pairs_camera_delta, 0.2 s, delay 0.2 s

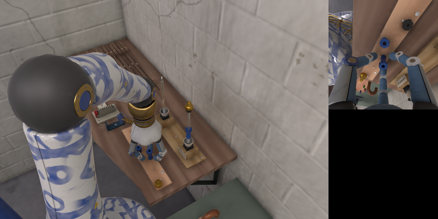R -46 136 815, 5 72 70, 88 -36 31, 32, tips 0 -24 147, 21 12 147, -21 12 147. Camera 699, -5 -71 -70

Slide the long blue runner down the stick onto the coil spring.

position x=+1 y=+4 z=+4 rotation rx=+0.1 ry=+0.0 rz=-0.1 grip=-5 thumb thumb_x=+0 thumb_y=+4 thumb_z=+0 index index_x=-4 index_y=-2 index_z=+0 middle middle_x=+3 middle_y=-2 middle_z=+0
